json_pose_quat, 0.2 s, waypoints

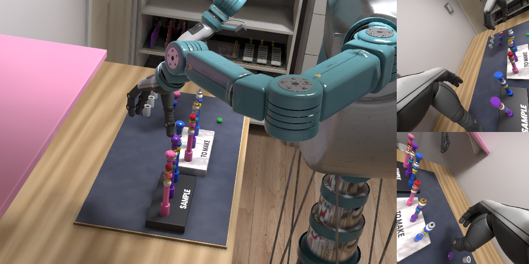R 462 -147 199, 2 1 -100, 87 50 2, 40, tips 15 19 124, 21 74 125, 4 75 125. L 492 226 237, 0 0 -100, -77 64 0, 96, tips 15 12 123, 21 -105 124, 4 -106 125. Base. Camera 305 1497 939, 6 -87 -49, -99 -12 10
{"right": {"position": [0.462, -0.147, 0.199], "rotation": [0.007, 0.501, 0.865, 0.009], "gripper": 0.040, "thumb": [0.015, 0.019, 0.124], "index": [0.021, 0.074, 0.125], "middle": [0.004, 0.075, 0.125]}, "left": {"position": [0.492, 0.226, 0.237], "rotation": [0.001, 0.423, -0.906, -0.001], "gripper": 0.096, "thumb": [0.015, 0.012, 0.123], "index": [0.021, -0.105, 0.124], "middle": [0.004, -0.106, 0.125]}, "base": [0.000, 0.000, 0.000]}

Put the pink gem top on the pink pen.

{"right": {"position": [0.473, -0.193, 0.172], "rotation": [0.004, 0.467, 0.884, 0.004], "gripper": 0.036, "thumb": [0.015, 0.022, 0.124], "index": [0.021, 0.071, 0.125], "middle": [0.004, 0.072, 0.125]}, "left": {"position": [0.492, 0.226, 0.236], "thumb": [0.015, 0.011, 0.123], "index": [0.021, -0.106, 0.125], "middle": [0.004, -0.107, 0.125]}}
